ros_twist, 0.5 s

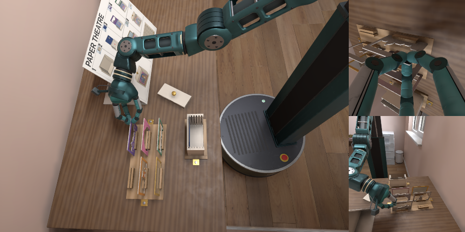R 660 67 95, 8 49 -87, -62 -66 -43, 3, tips 0 -8 153, 7 4 153, -11 6 153. Base. Camera 475 396 788, 3 -41 -91, -98 15 -10

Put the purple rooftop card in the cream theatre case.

twist: {linear: {x: 0.000, y: 0.000, z: 0.004}, angular: {x: 0.00, y: 0.00, z: 0.00}}
gripper: {position: 0.022}
thumb: {thumb_x: 0.000, thumb_y: 0.036, thumb_z: -0.031}
index: {index_x: -0.049, index_y: -0.028, index_z: -0.046}
middle: {middle_x: 0.055, middle_y: -0.032, middle_z: -0.045}
cmd_vel: {linear: {x: 0.000, y: 0.000}, angular: {z: 0.000}}
